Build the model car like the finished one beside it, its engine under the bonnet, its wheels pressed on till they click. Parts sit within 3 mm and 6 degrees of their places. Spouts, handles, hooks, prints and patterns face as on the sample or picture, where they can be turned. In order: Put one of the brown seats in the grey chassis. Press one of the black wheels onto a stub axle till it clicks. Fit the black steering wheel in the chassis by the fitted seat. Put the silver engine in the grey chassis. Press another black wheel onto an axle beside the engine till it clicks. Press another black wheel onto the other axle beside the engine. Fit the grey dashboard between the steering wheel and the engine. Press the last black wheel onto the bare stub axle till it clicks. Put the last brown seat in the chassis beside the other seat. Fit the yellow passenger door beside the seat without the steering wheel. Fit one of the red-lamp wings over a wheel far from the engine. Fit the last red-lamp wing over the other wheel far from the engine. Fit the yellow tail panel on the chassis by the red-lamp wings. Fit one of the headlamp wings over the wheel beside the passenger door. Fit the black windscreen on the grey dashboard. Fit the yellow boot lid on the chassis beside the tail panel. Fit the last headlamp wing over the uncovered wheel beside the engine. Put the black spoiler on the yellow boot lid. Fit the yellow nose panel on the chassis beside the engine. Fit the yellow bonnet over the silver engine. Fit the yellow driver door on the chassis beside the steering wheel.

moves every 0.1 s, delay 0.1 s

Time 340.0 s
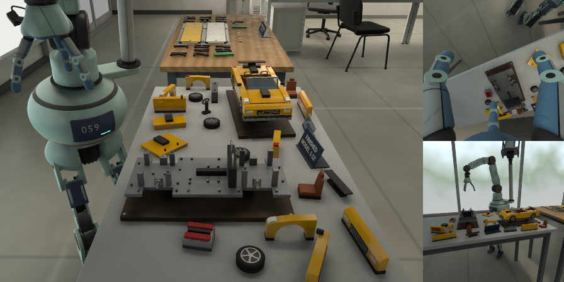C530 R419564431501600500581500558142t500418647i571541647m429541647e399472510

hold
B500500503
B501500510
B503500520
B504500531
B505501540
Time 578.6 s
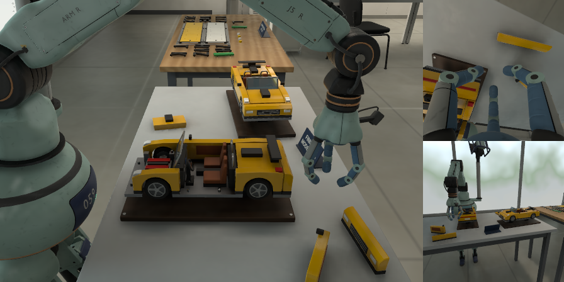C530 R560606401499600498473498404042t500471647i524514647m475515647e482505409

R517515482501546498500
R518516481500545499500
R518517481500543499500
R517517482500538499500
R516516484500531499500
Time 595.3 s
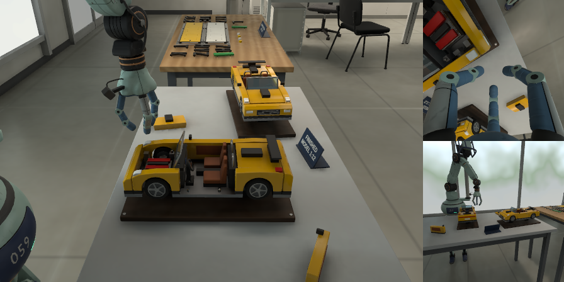C530 R456604456506600496461506592040t500472646i524514646m476514646e419476411

R503508529502546499500
R503507529502547498500
R502507529502546498500
R502507528502545498500
R503508528502546498500
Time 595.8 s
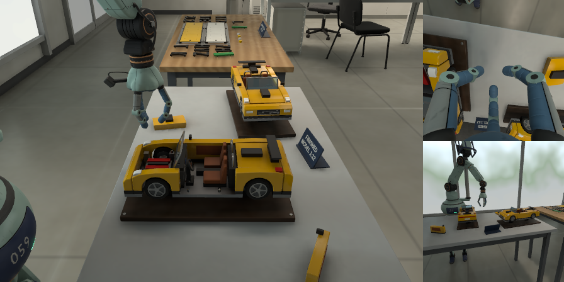C530 R457608472505600495545503589040t500472646i524514646m476514646e422484423

R503507528502546498500
R503507528502546497500
R503507528502546497500
R502508529502546497500
R503508530501546497500
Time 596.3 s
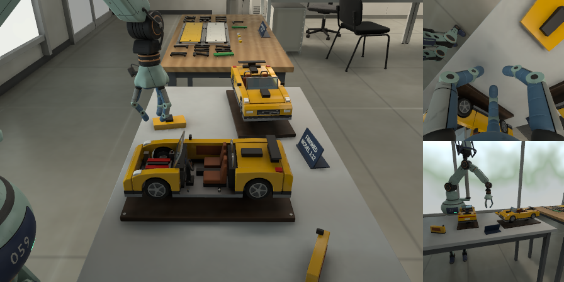C530 R458612488504600493597498523040t500472646i524514646m476514646e425494433

R503508531501547497500
R503509533501546497500
R503509534501546497500
R504510536501545497500
R504511537501543496500
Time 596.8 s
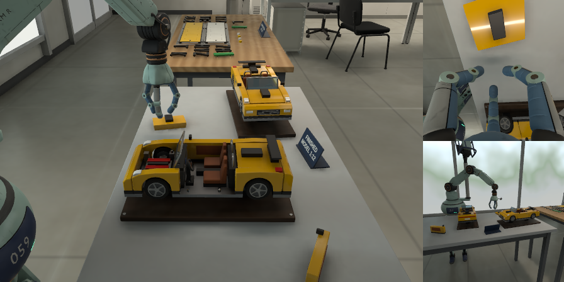C530 R460617505502600491580493441040t500472646i524514646m476514646e426508445

R503511535501537496500
R503510531501530497500
R502510525501522498500
R502510519501515499500
R501509512500509499500
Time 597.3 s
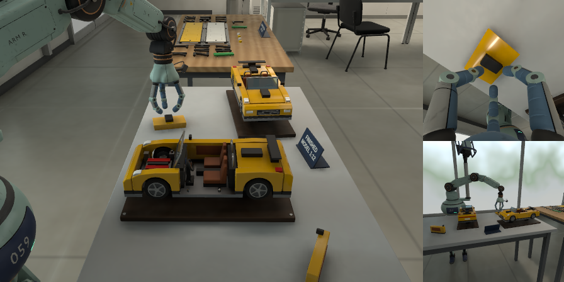C530 R461622522501600491529491405040t500472646i524514646m476514646e426528455

R501508506
hold
R500501500501500500500
hold
hold
